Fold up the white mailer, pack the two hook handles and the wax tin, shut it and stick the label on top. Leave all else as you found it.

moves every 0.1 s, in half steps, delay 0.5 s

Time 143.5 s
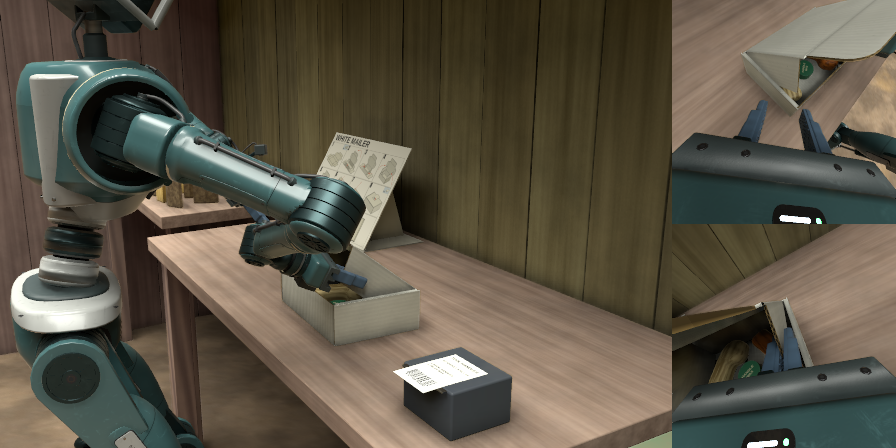C515 R512609566583544535532514406002e497557484 L466597626562571466451501413046e383522688

L538432502531540532500e588468465
L546446472527532525500e602454445
L552468436523520516500e608452429
L559484408521512508500e610460415
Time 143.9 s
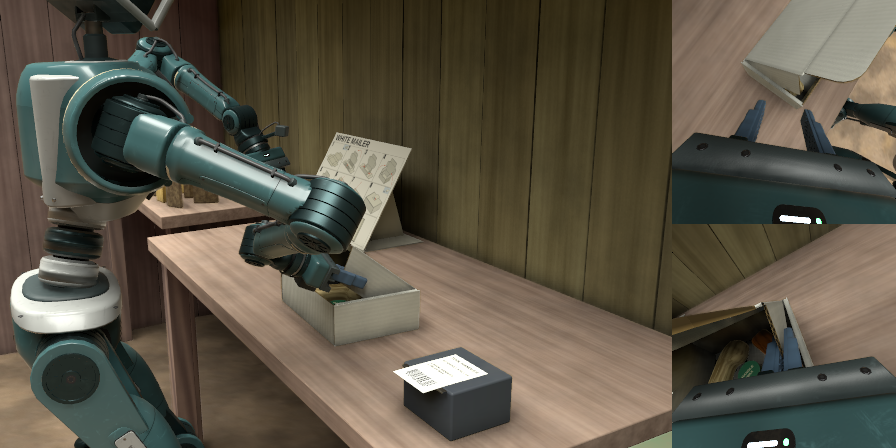C515 R512609566583544535532514406002e497557484 L471589628544583467435505424051e393508685

L562494396519508502503e605470404
L563498393516506501500e597482397
L564498391513504500500e589490389
L559498395513504500500e578498388
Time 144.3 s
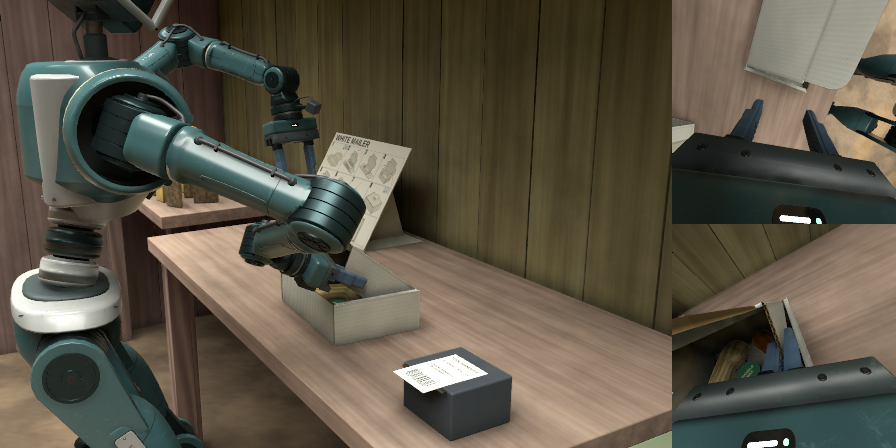C515 R512609566583544535532514406002e497557484 L480573628513597481415501448057e412501677

L554496404513506500500e564506392
L535498437509504500500
L515500471
L505500496501500497500
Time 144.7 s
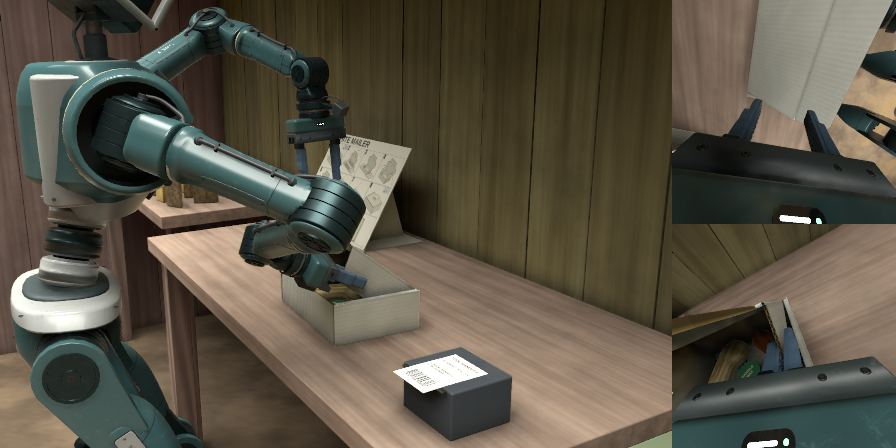C515 R512609566583544535532514406002e497557484 L493571607508599494411505455060e434494656

hold
L501500502500500500500
hold
R500500500501500502490 L497502499
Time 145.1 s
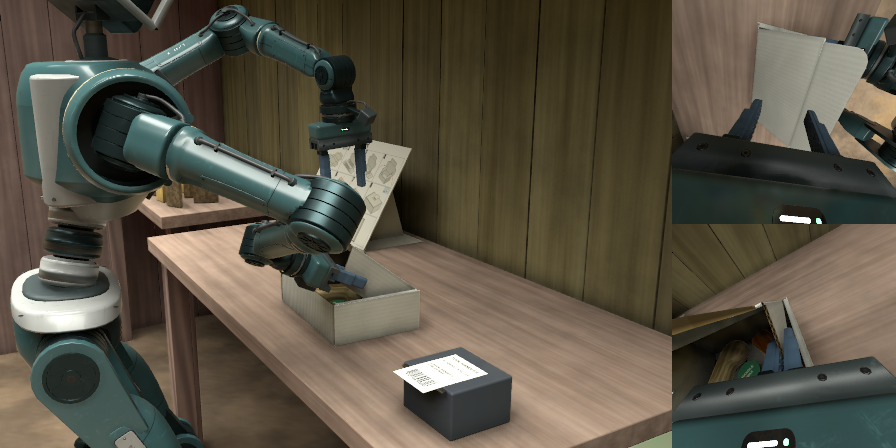C515 R512609566583544535533514406002e497557484 L504570587507600503409508458060e448495635

L488516493
R500500500498498501500 L479530488500498500500
R507498497493492499500 L471540485500496500500
R514496493487486500500 L473538484
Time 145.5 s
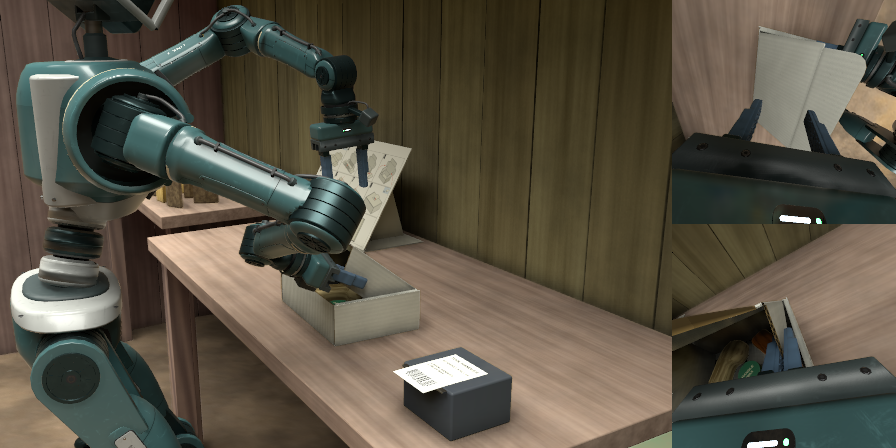C515 R512609566583544535532514406002e497557484 L505570587508600504410509458060e448495634

R518496491482484500500 L482524491
R516496492481486498510
R511498495488492499508
R504500498496498500500
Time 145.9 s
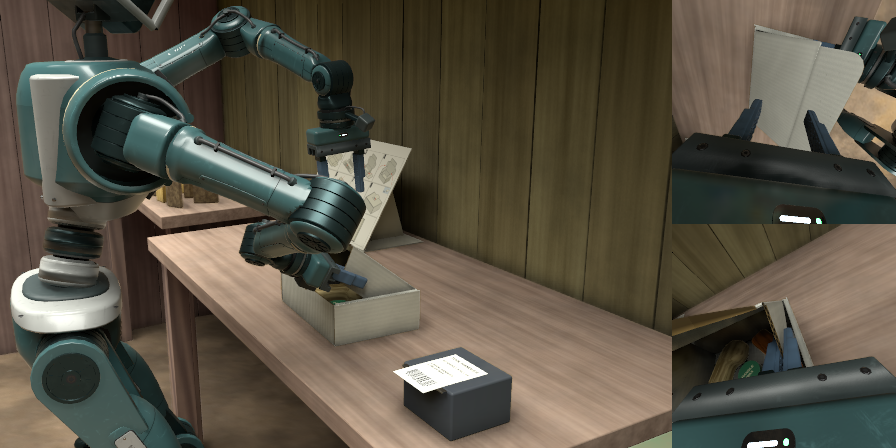C515 R512609566583544535533513406002e497557483 L502573585508600504410509458060e448495634

L500500500
R500498500500500500508
hold
hold
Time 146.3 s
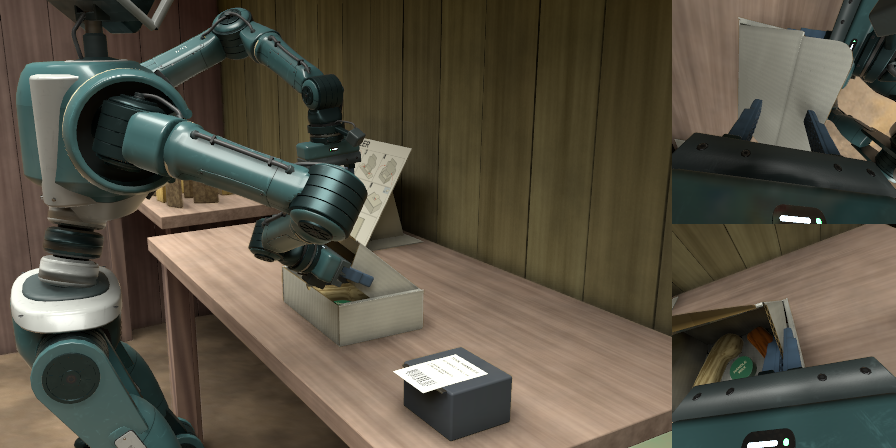C515 R515608565579548539543502410002e497551479 L498579583508600504410509457060e449496634

hold
R495500498e502498504
R474504486500498500500e498500496
R448506474500496500500e492508484
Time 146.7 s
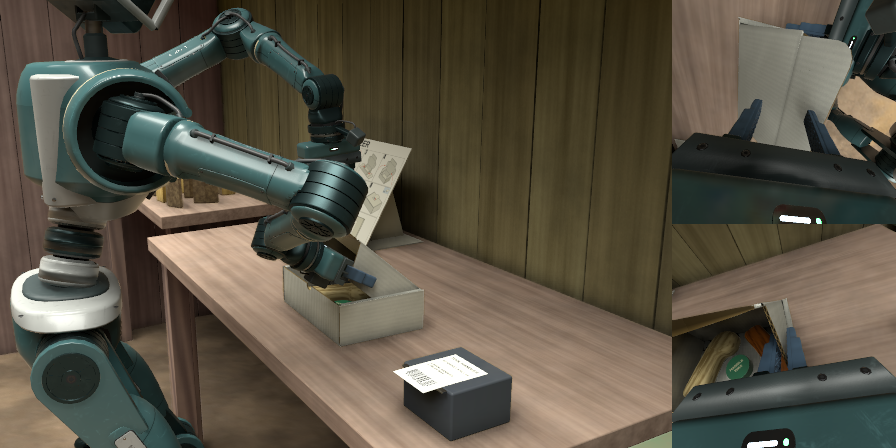C515 R515608564578549538544500410011e497550479 L498579583508600504410509457060e449496634

R433508465499494503500e486514476
R436508468499492503497e486512476
R451508476498482501500e479506459
R468508488498468501496e471492438
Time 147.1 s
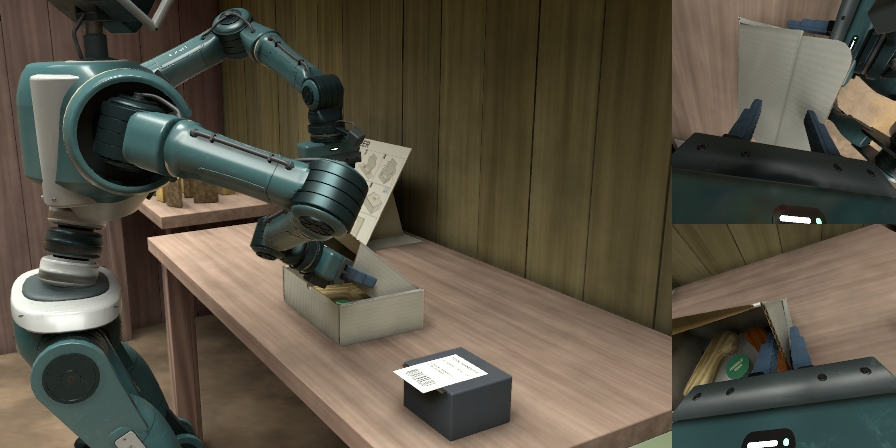C515 R514608564578549539544500410017e497550479 L498579583508600504410509457060e449496634

R485508501497454504500e459478418
R495506509497444504497
R500506509497438504500e461454432
R502506508495436503500e466460447
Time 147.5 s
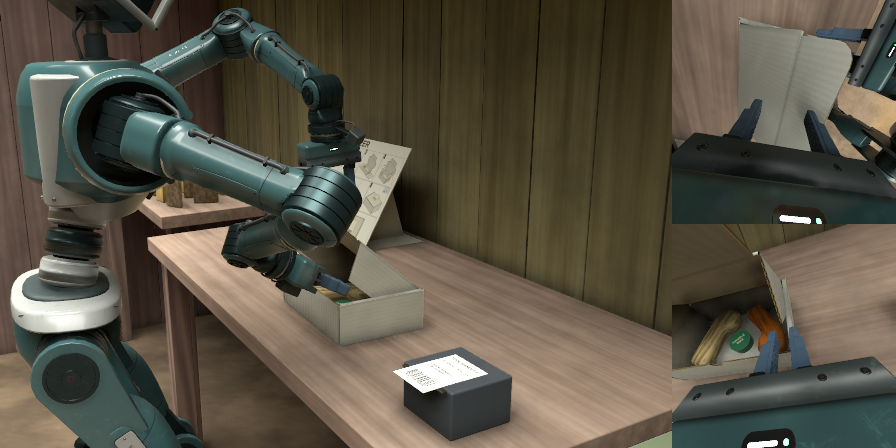C515 R501610557575550543549500413014e495552475 L498579583508600504410509457060e449496634

R499504507497438504500e478466466
R498504510497438504500
R501506511497438504500
R507508514496436502492
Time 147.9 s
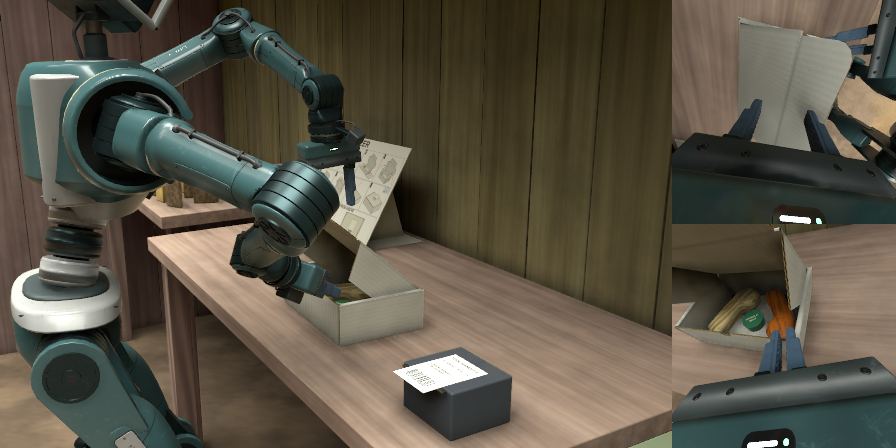C515 R498611558555552565577499436008e488548460 L498579583508600504410509457060e449496634

R509508514498438501500
R509508514498440501500
R507514510498456501500
R506518508498474501500
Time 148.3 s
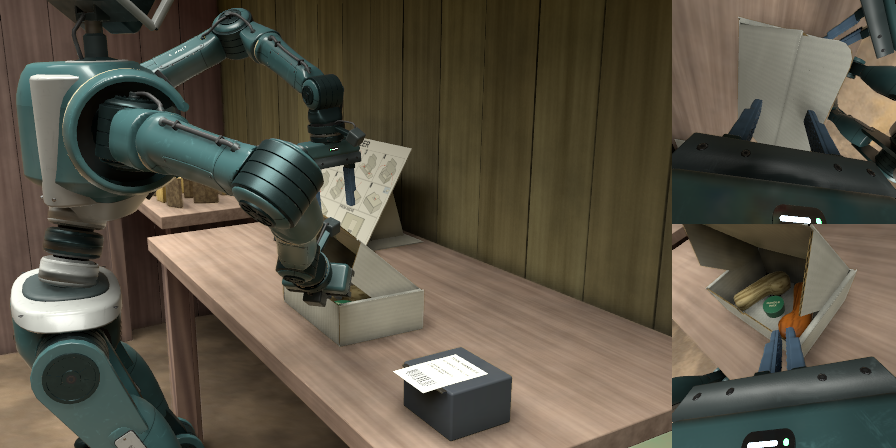C515 R498613559525555579596499470008e483540453 L498579583508600504410509457060e449496634

R503524505
R503524505
R502516504500500500500
hold
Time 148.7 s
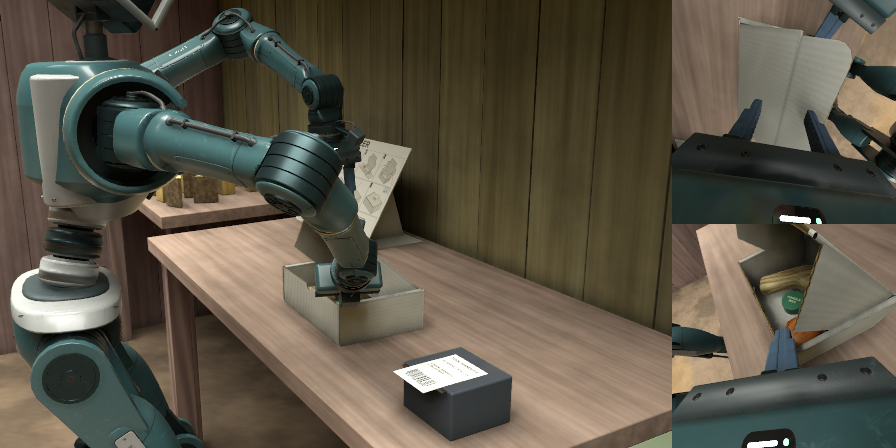C515 R501615562484557580598500520000e489538459 L498579583508600504410509457060e449496634

hold
hold
hold
hold
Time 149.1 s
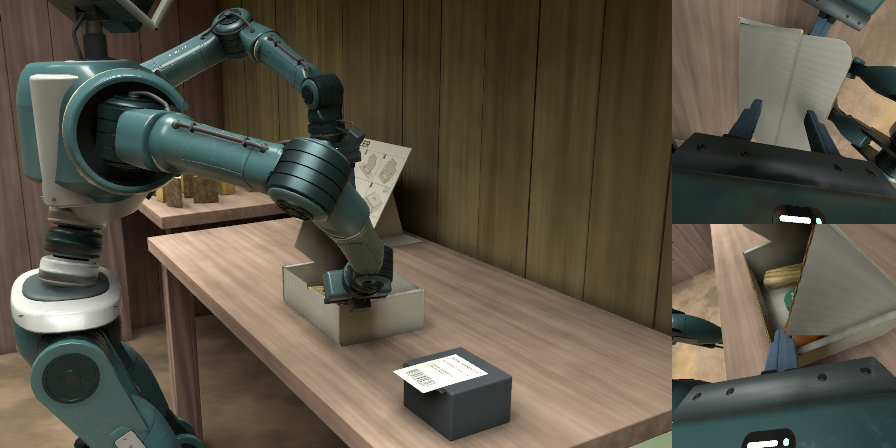C515 R502618564477557579596500528000e492541464 L498578583508600504410509457060e449496634

L504502500
hold
L502502499
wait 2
L494518492496498506500e506508495
L489534485493496514505e514524493
L489544485489496523500e522542499
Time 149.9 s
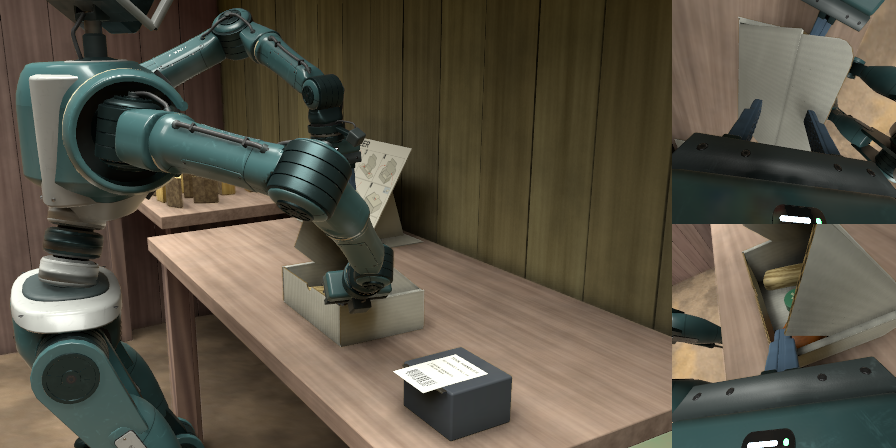C515 R502619564477557579596500528000e492542464 L498579583508600504410509457060e449496634

L493544490486498526512
L503540496487500524500
L507536501488500521505
L513534505
R497508499 L511534506501498497495
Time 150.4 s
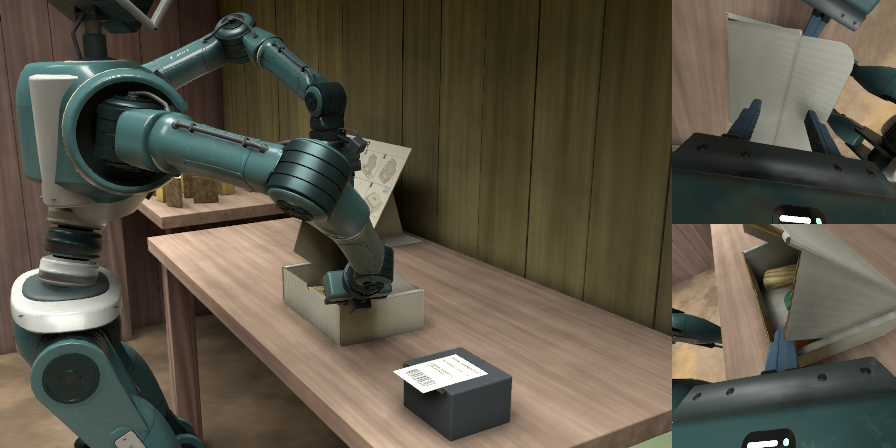C515 R502619564477557579596500528000e492542464 L497582582503600502411503455061e450499633

L505536502510498484500
L500538500515500471486
L502536499523500456500e491448471
L505534502528500447484
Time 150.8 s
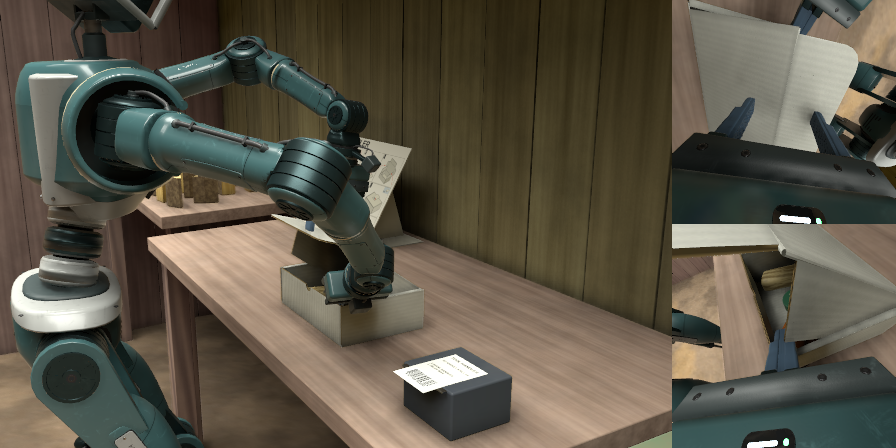C515 R502619563477558579596500528000e492541464 L496589581484598492412482456078e455510634

L509530505529500449500e496454444
L510526507523500456500e503484459
L507522506515500471497e506504480
L504516505505500487500e505514497
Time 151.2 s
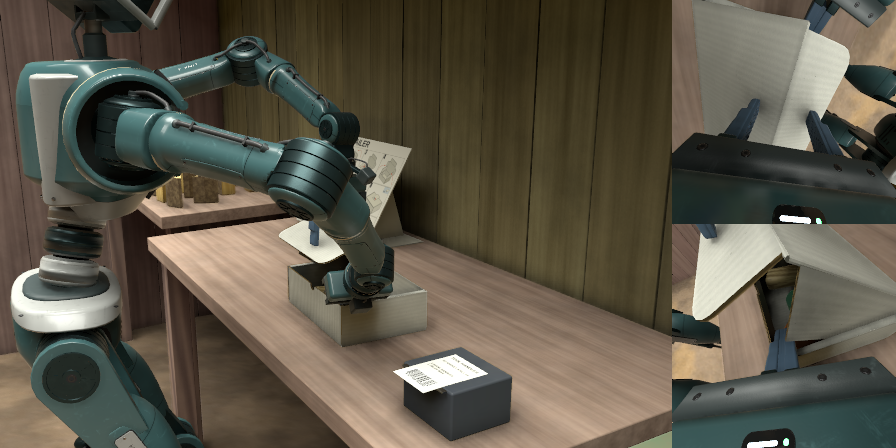C515 R502619563478558579596500527000e492541464 L497596581496600498411496454063e455510634

L504514503501500497500e504512505
hold
L501514502
L501514502
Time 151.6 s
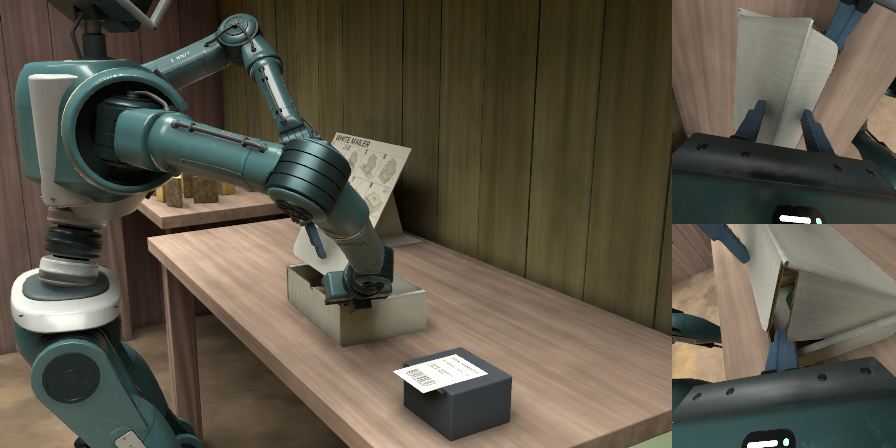C515 R502619563478558579596500528000e492541464 L499599582532593517417536457048e453500624

L501512502497500504505
R501500497 L506510504494502511500
R506490493501502502500 L511504504490504520505
R509480481503498501500 L511498506488504526500
R512472468503494501500 L509494505487504524500
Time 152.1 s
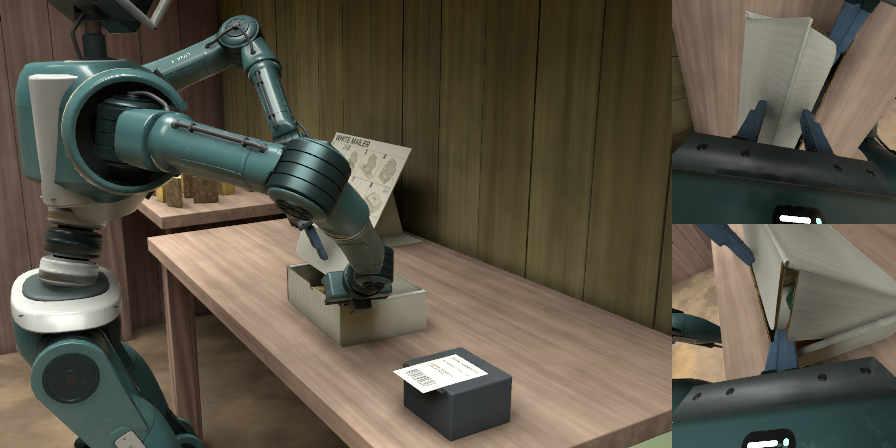C515 R502619563478558579596500528000e492541464 L499599582536592518419540458048e454501623

R515474462492488497500 L504498505492504515497
R518482463479486492500
R515488475481490493500
R507494488489496496500
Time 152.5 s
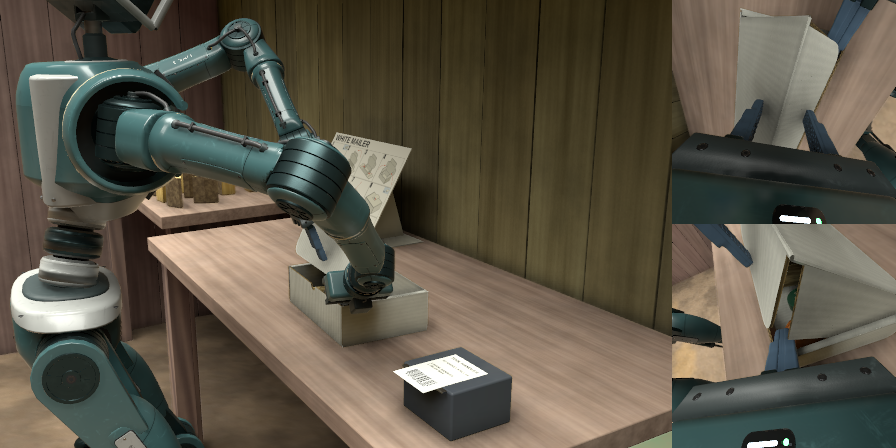C515 R502618562478558579596500527000e492541464 L500599582529594515415533458057e454502626

R504500494495498498500
hold
L503502501500500500503
hold
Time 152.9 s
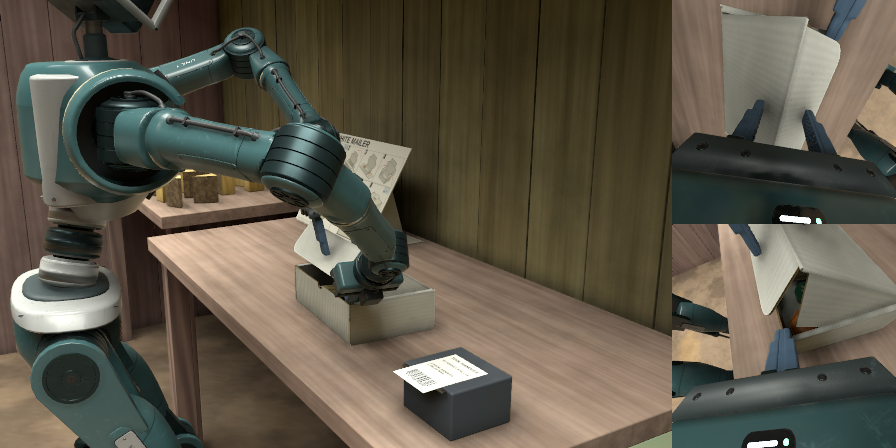C515 R506613555473563573594500534000e490535461 L501599583518598509411520459054e454506631

hold
L500500500
R500500500
hold
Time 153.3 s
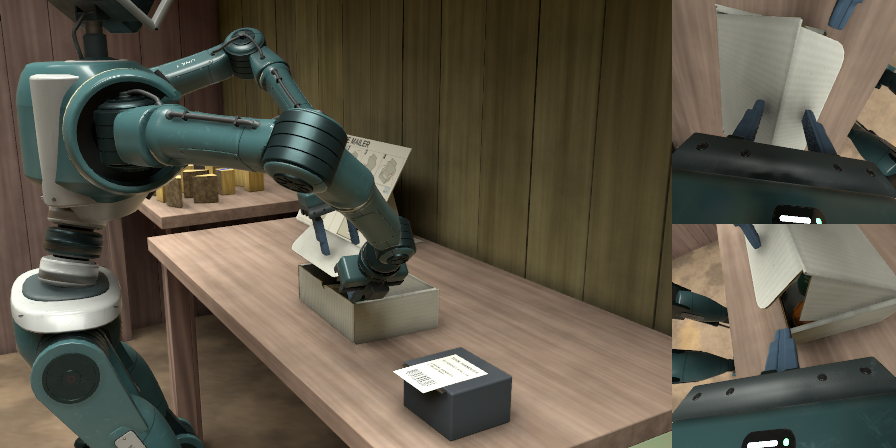C515 R507612553473567569593500536000e491532461 L501599583518598509411520458054e454506631

hold
R520504515487496495512e516496525 Le500500500
R540508528473492489525e533480557
R549510534466490485500e540474576
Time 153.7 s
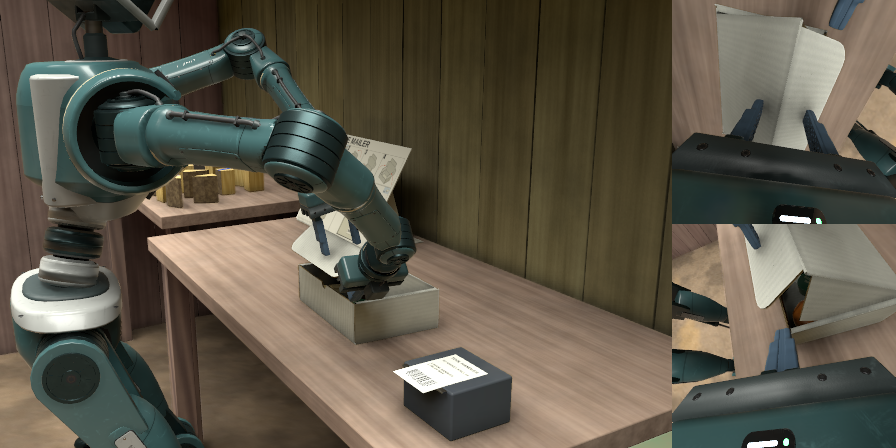C515 R507612553473567569593500536000e491532461 L501599583518598509411520458057e454506631

R548510531469492486522e535478574 Le500496496
R536514521478496491500e524494555
R521522512491498495513e513508532
R511526506e508512523
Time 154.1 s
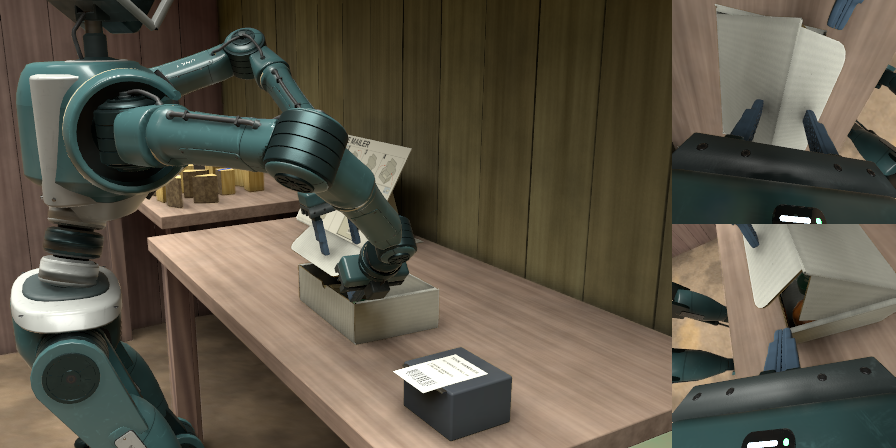C515 R507612553473568568593500536000e492532463 L501598583518598509411520458057e454506631

R509524505500500500500e504514514 Le498502501
R504520500
R501520497
L502504499
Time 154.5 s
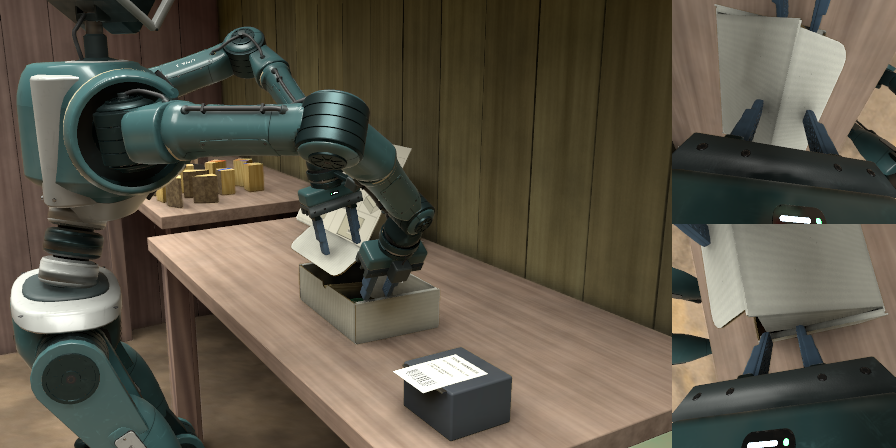C515 R517614560477583550591500542034e499528478 L501598583518598509411520458057e454505631

hold
L504504500
L511506506503498496500
L521510512503498492500
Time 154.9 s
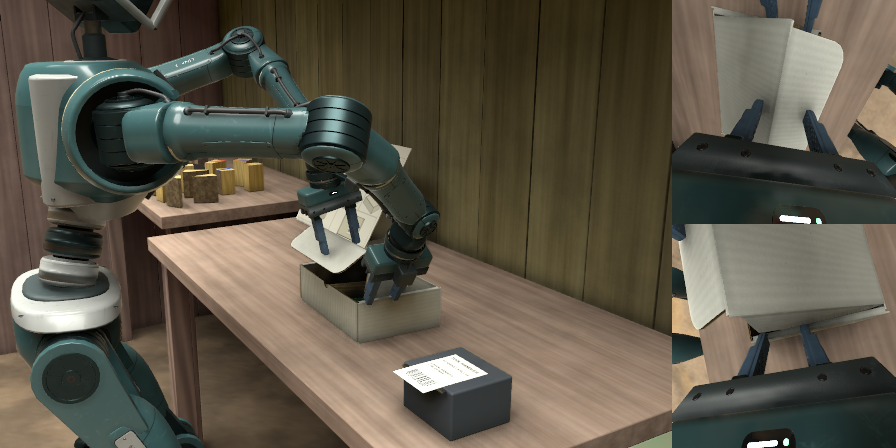C515 R520617562477584549590500543044e500530480 L501598583519598509411521458057e454505630

L527512516505498491500
L529514515505498491500
L526514512504498489500
L523516511505498487500
L512526507509498482500e506506484
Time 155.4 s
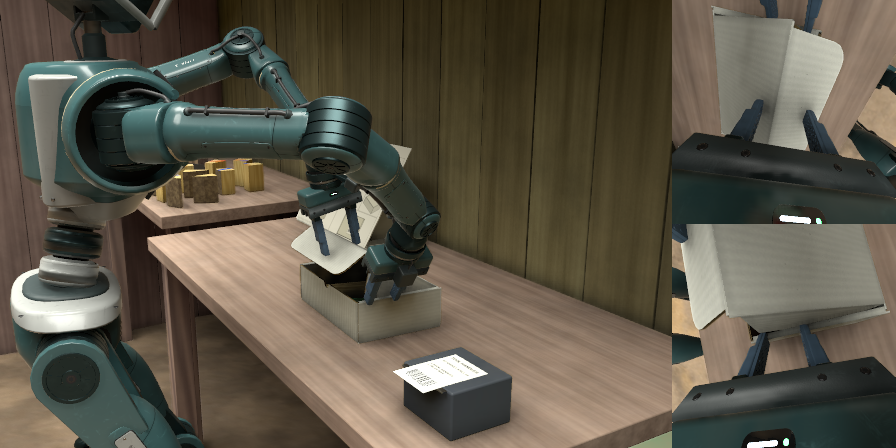C515 R520617562477584549590500543044e500530480 L501599583519598509412522458057e454506630

L503532501513500476500e509516482
L497532495511500477500e510524489
L497528495509500481500e509528496
L499520498507500486500e508528498
